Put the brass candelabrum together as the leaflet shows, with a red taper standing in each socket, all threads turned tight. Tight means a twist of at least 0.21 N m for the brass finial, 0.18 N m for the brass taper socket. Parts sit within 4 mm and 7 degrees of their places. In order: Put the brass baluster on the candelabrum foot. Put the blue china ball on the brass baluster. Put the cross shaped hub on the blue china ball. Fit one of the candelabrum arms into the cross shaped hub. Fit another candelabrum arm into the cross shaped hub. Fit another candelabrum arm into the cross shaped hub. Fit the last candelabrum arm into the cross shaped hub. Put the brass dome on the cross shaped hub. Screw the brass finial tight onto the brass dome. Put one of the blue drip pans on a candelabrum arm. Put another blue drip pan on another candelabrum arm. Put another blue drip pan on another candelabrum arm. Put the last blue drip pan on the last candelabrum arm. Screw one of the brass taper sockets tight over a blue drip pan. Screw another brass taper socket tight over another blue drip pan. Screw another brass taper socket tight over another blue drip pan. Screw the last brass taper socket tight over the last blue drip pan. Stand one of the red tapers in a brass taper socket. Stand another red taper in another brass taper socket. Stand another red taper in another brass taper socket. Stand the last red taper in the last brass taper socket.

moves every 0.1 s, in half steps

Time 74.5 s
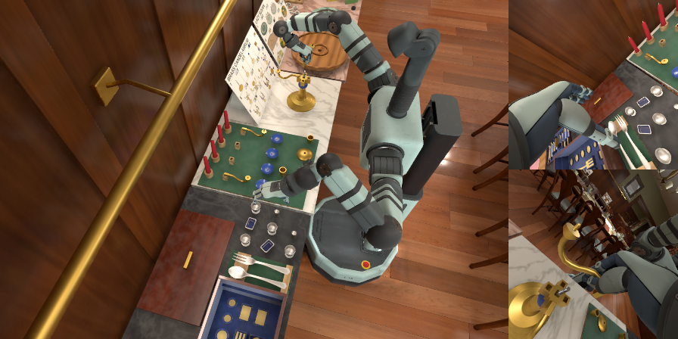C555 R549769588516599494593483466000t512543602i519539604m504531600r491536547e573702563 L505744391501600500598499482081t513510603i518411604m503411605r489410602e577711349

R527566582i495485491e482564530
R516582552t504521487
R510570526
R504546508
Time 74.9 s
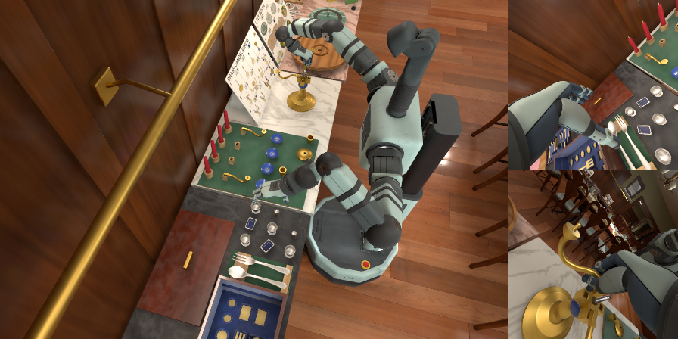C555 R552785598517598494593482467000t512543602i519539603m504531600r491536547e570715569 L505744391501600499598499482081t513510603i518411604m503411605r489410602e577711349

R504522500502500500500
R504506498
hold
hold
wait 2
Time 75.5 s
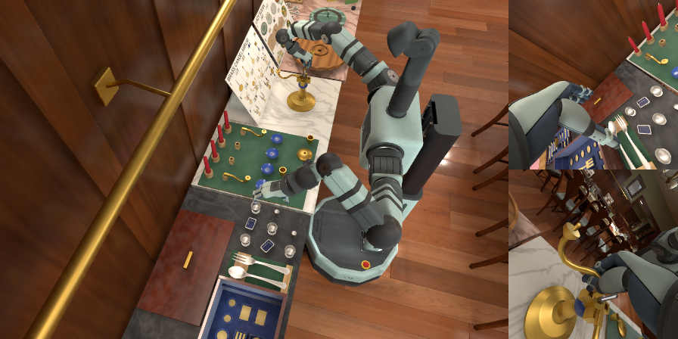C555 R552787598517598495593483467000t512543602i519539603m504531600r491536547e569717569 L505744391501600499598499482081t513510603i518411604m503411605r489410602e577711349

hold
R502498496t503521488
hold
hold
hold
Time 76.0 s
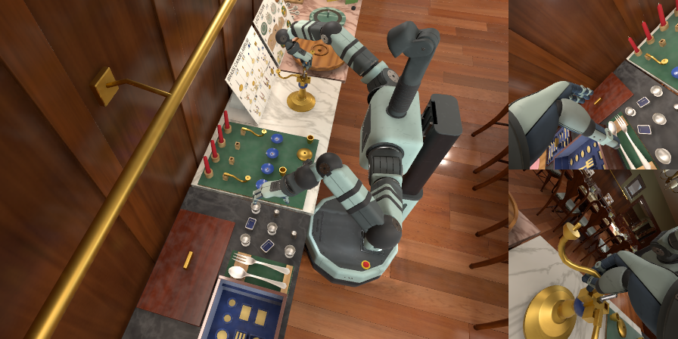C555 R552787598517598495593483467000t512543602i519539603m504531600r491536547e569717568 L505744391501600499598499482081t513510603i518411604m503411605r489410602e577711349

R502502498498496496500
R504504498494494492500
R504504498492494490500
R502504498494492490500
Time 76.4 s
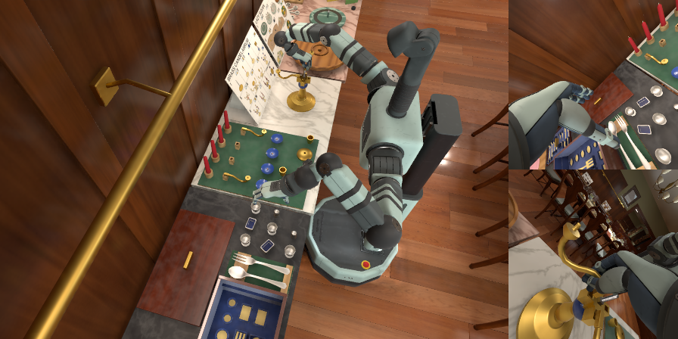C555 R552788598523597491593476471000t512543602i519539603m504531600r491536547e569719569 L505744391501600499598499482081t513510603i518411604m503411605r489410602e577711349

R502504498494492490500
R502502496494492490500
R502506498496494492500
R502512498498496494500
